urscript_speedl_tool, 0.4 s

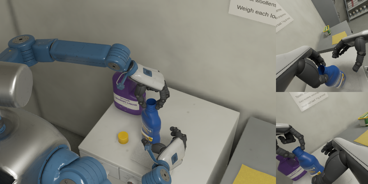R 67 1316 1045, -36 42 83, 92 0 40, 108, tips 21 2 177, 30 132 178, 6 131 178, -18 132 173, -39 132 153. L 35 1229 1147, 1 100 1, -100 1 -4, 34, tips 21 -37 176, 34 -91 178, 8 -93 178, -15 -61 80, -31 -60 72. Camera 2354, -1 71 70, 100 2 0

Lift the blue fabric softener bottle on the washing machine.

speedl(in_tool([0.000, 0.000, 0.000, 0.00, 0.00, 0.00]), a=5) # right
rq_move(52) # right
set_thumb([0.000, 0.000, 0.000]) # right
set_index([0.000, 0.000, 0.000]) # right
set_middle([0.000, 0.000, 0.000]) # right
set_ring([0.000, 0.000, 0.000]) # right
set_little([0.000, 0.000, 0.000]) # right
speedl(in_tool([0.029, 0.013, 0.040, 0.00, 0.01, 0.12]), a=5) # left
rq_move(219) # left
set_thumb([0.000, 0.000, 0.000]) # left
set_index([0.000, 0.000, 0.000]) # left
set_middle([0.000, 0.000, 0.000]) # left
set_ring([0.000, 0.000, 0.000]) # left
set_little([0.000, 0.000, 0.000]) # left
